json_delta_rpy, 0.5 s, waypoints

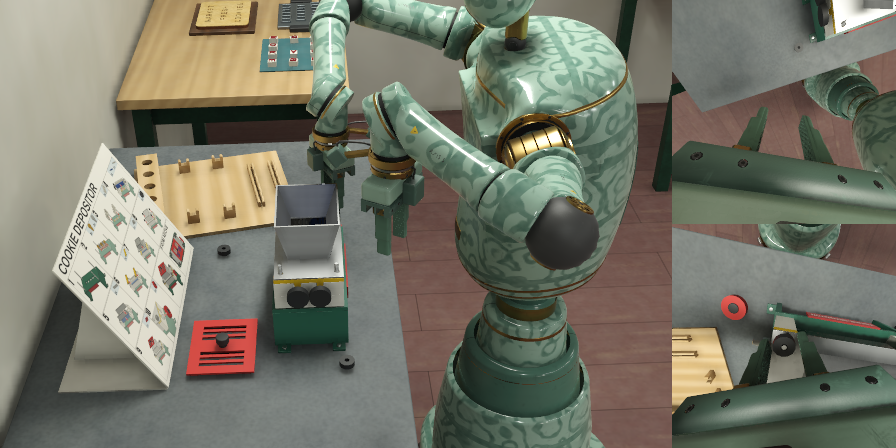R 397 -29 167, 0 0 -100, -40 92 0, 36. L 312 348 327, -1 1 -100, -52 -85 0, 42. Base. Camera 411 1494 1125, -1 -83 -56, -100 3 -2

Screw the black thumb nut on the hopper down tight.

{"right": {"position": {"x": 0.3, "y": 0.3, "z": -0.7}, "rotation": {"roll": -0.1, "pitch": 0.0, "yaw": -57.6}, "grip": 0.15}, "left": {"position": {"x": 0.0, "y": 0.1, "z": 0.0}}}
